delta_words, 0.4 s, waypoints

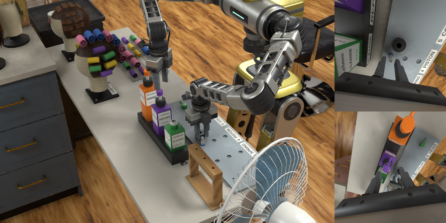R -85 944 1556, 0 100 1, 48 0 88, 49. L 55 1140 1487, 0 100 -1, 90 0 43, 25. Base. Camera 1979, -4 57 82, 100 7 0

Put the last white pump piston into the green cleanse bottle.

R right 43 down 22 away 39 ccw 42 open 1 L down 15 tipaway 0 close 16 B500500500
